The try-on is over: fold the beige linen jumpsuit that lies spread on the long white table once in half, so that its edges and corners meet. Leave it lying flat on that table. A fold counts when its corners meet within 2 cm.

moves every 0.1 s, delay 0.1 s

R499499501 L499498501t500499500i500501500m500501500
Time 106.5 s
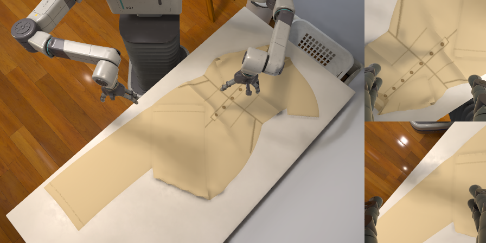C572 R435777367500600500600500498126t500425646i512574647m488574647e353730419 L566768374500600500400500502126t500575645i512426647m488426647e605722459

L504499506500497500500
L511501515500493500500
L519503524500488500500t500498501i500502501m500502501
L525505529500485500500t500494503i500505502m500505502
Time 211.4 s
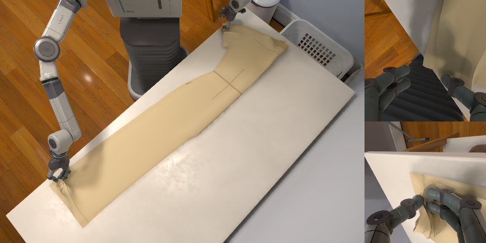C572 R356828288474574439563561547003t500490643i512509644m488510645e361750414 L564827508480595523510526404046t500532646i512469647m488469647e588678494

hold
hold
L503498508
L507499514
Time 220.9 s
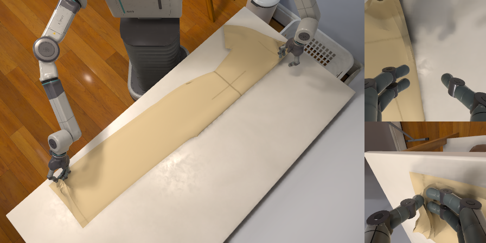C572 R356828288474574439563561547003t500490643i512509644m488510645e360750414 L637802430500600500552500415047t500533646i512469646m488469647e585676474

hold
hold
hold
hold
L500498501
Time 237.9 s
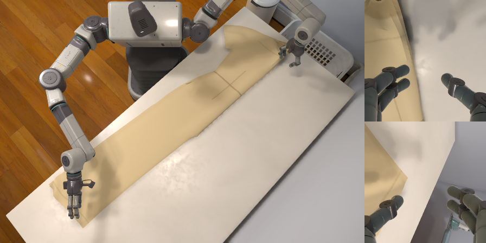C572 R388810252498550414513414450066t500458645i512541647m488541647e355783394 L637802429500600500552500414047t500533646i512469646m488469647e577731503

R499500501 L499498501
R501505500e505529495 L499497501e503507499
R501512500e507556492 Le503517500
R498520500501500500500e509570491 Le502524499
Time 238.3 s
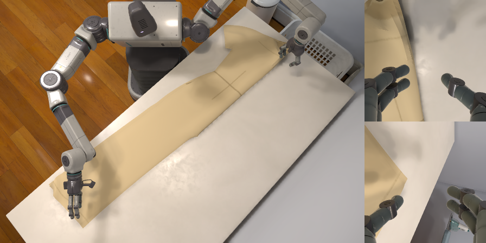C572 R389811252499550413513414450066t500458645i512541647m488541647e355786394 L637801430500600500552500414047t500533646i512469646m488469647e578732504

R497514500e512565491 L499498501e501525497
R498508502e516558492 L500498502e501523497
R498500503e520546493 L500498502e502516496
R499493503498501500500e523531495 L499498502e503507496
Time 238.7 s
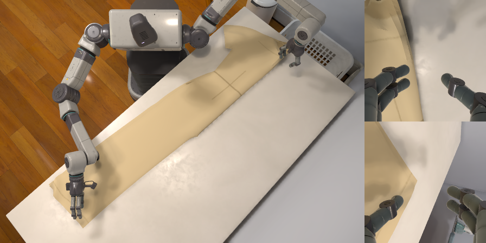C572 R388818252499551414513415449066t500458645i512541647m488541647e358813391 L637802429500600500552500414047t500533646i512469646m488469647e577742504

Re517515497
R499497502
R498501501
hold
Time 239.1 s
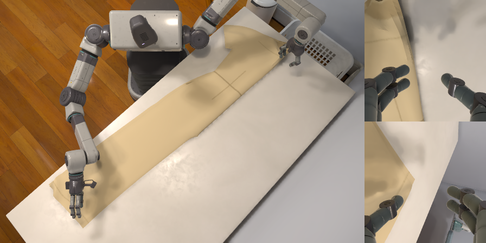C572 R388816253498550413513414450066t500458645i512541647m488541647e363822390 L637802430500600500552500414047t500533646i512469646m488469647e577744505

R500500497
R504497483
R508495472500499500500
R508495476
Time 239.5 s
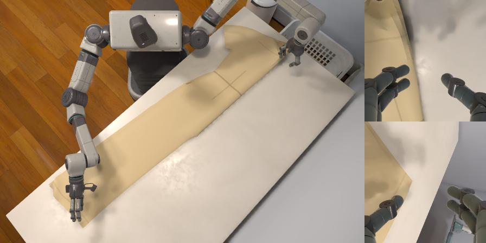C572 R389817247498550413513414450066t500458645i512541647m488541647e366820388 L636802429500600500552500414047t500533646i512469646m488469647e578744504

R503498486
R500504494
R499509500
R500516502
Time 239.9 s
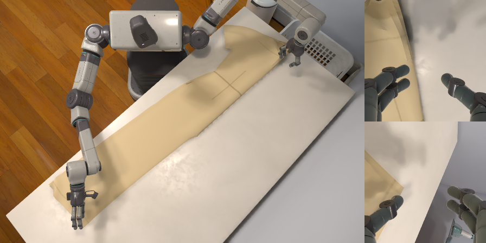C572 R390818241499550413513414450066t500458645i512541647m488541647e375814384 L637802429500600500552500414047t500533646i512469646m488469647e578744504

R499517501
R499511501
hold
hold
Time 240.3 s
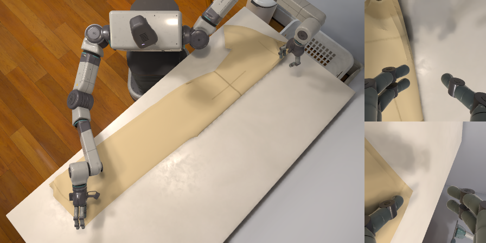C572 R390824241499550413513414450066t500458645i512541647m488541647e375817384 L637802429500600500552500414047t500533646i512469646m488469647e577744504

R500499502
hold
hold
R499499502
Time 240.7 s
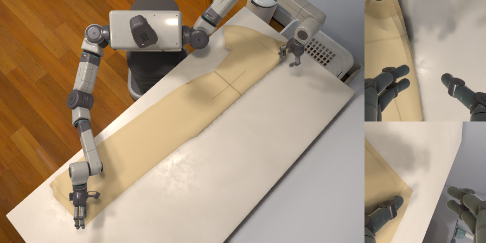C572 R390824242499550413513414450066t500458645i512541647m488541647e375818384 L637802429500600500552500414047t500533646i512469646m488469647e578744504

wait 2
R500499500
R503499497
R506499493
R507499493
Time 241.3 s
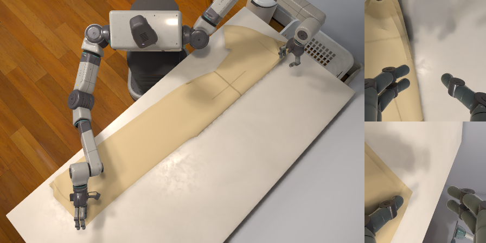C572 R391824240499550413513414450066t500458645i512541647m488541647e376817384 L636802429500600500552500414047t500533646i512469646m488469647e578744504

R506498495
R502495498
R500492500
R499486501
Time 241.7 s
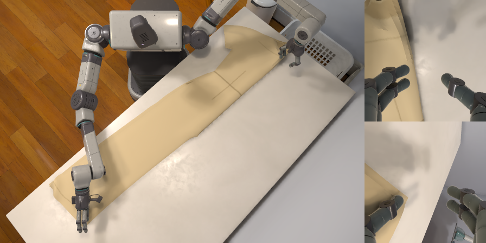C572 R393823238499550413513414450066t500458645i512541647m488541647e381814382 L637802429500600500552500414047t500533646i512469646m488469647e578744504

R500480502
R500478503
R501481505
R503484510
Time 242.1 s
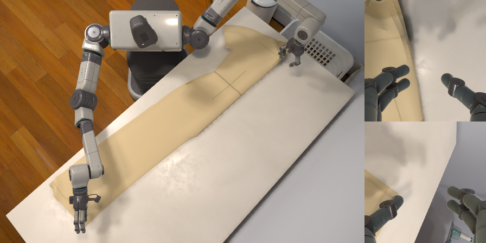C572 R394816238499550413513414450066t500458645i512541647m488541647e382810381 L637802429500600500552500414047t500533646i512469646m488469647e577744505

R504485516
R506487523
R510488528e481512507
R512489533
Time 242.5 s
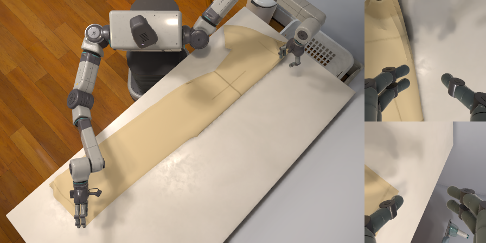C572 R397810245499550413513414450066t500458645i512541647m488541647e377813383 L636802429500600500552500414047t500533646i512469646m488469647e577744504

R512490533
R508495522
R502497508
hold
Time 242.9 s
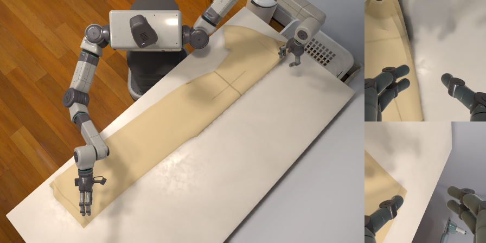C572 R401808255499550413513414451066t500458645i512541647m488541647e369819387 L637802429500600500552500414047t500533646i512469646m488469647e578744505

hold
R489505485
R479512470
R476516468501500499500
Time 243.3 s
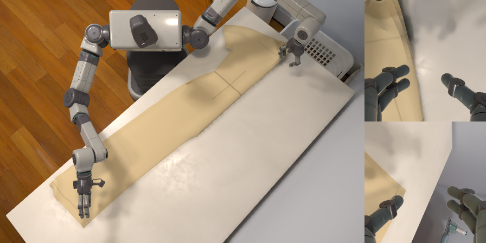C572 R398809251499550413513414450066t500458645i512541647m488541647e370818386 L637802429500600500552500414047t500533646i512469646m488469647e578744504

R480515474
R486513483
R493513492
R497514499
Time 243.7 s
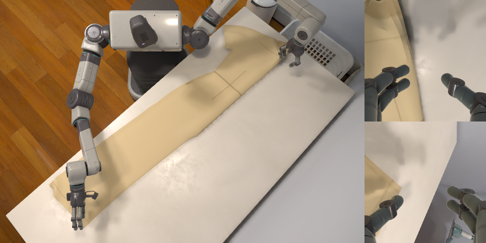C572 R391816241499551414513415449066t500458645i512541647m488541647e377812383 L637802429500600500552500414047t500533646i512469646m488469647e578744505

R499515501
R499514501
R499512501
R500507502
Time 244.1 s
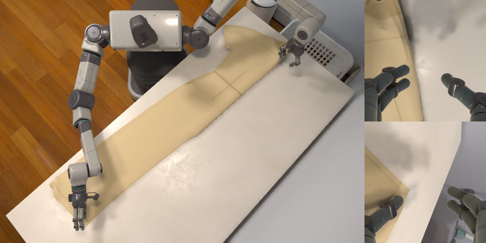C572 R391823240499551414513415450066t500458645i512541647m488541647e377815383 L637802429500600500552500414047t500533646i512469646m488469647e578744505

hold
R499499502
hold
R500499501
R502499497
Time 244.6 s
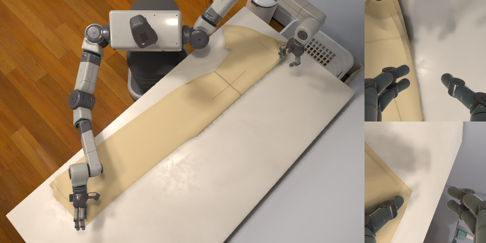C572 R391824240499551414513415450065t500459645i512541647m488541647e377816384 L637802429500600500552500414047t500533646i512469646m488469647e578744505

R504499493
R504498492
R503497495499500500500
R501494498t500498501
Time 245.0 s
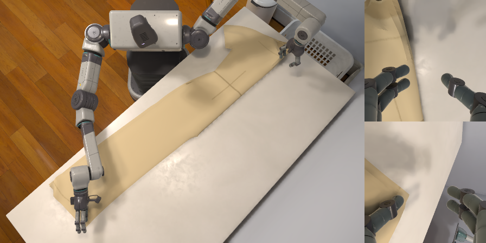C572 R392824237499551414513415449065t500458645i512541647m488541647e382813382 L637802429500600500552500414047t500533646i512469646m488469647e578744505

R500490501
R499482502t500499500
R498479503t500501500
R499479504501501501500
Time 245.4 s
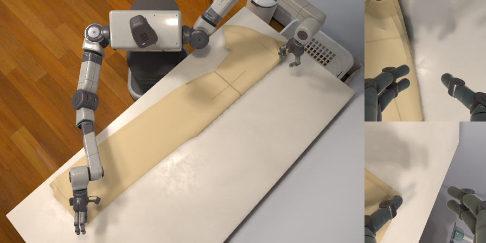C572 R393819236499550413513414450067t500457646i512541647m488541647e384810381 L636802429500600500552500414047t500533646i512469646m488469647e578744505

R498483506503501501500
R496486511505500501500
R494485518506500501500
R491487524506501501500e480502503
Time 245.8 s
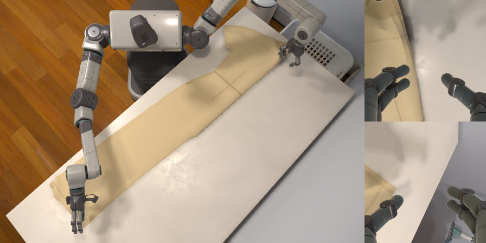C572 R392813239498554416514417446066t500458646i512541647m488541647e384806381 L637802429500600500552500414047t500533646i512469646m488469647e578744505

R489488529506501501500
R487489533506501501500
R486490537507501501500
R485491541507501501500
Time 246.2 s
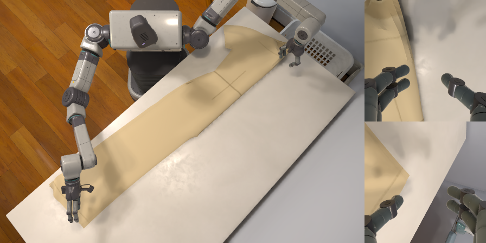C572 R387808251495561421514422439066t500458646i512541647m488541647e372809384 L636802429500600500552500414047t500533646i512469646m488469647e578744505

R485493542506501501500
R489495528504500501500
R495498511
hold
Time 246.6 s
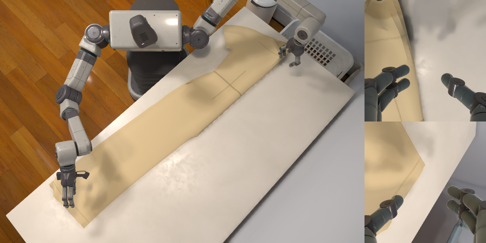C572 R382806265494566425515427434066t500458646i512541647m488541647e361814389 L636802429500600500552500414047t500533646i512469646m488469647e578744504

hold
R499497501 L499497502
R499490502e506495499 L499492503e502494498
R499481503499500500500e512488501 L499485503499500500500e504486501
